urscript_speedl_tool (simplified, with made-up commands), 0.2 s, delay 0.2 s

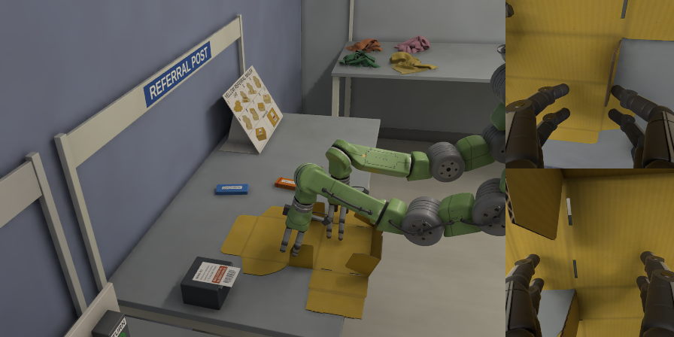R 228 933 1275, -1 100 1, -29 0 -96, 126, tips 18 -73 147, 18 74 147, -18 74 147, -18 -74 147. L 66 901 1137, -21 97 14, -27 8 -96, 53, tips 18 35 147, 18 -35 147, -18 -35 146, -18 34 147. Base. Camera 1763, -3 49 87, 100 6 0

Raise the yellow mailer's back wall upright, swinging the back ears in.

right: speedl(in_tool([0.006, 0.177, 0.017, 0.00, -0.04, -0.07]), a=5)
right: rq_move(0)
right: set_thumb([0.000, 0.000, 0.000])
right: set_index([0.000, 0.000, 0.000])
right: set_middle([0.000, 0.000, 0.000])
right: set_ring([0.000, 0.000, 0.000])
left: speedl(in_tool([0.007, 0.080, -0.003, -0.10, -0.17, 0.04]), a=5)
left: rq_move(221)
left: set_thumb([0.000, -0.038, 0.000])
left: set_index([0.000, 0.035, 0.000])
left: set_middle([0.000, 0.035, 0.000])
left: set_ring([0.000, -0.040, 0.000])
set_base([0.000, 0.000, 0.00])
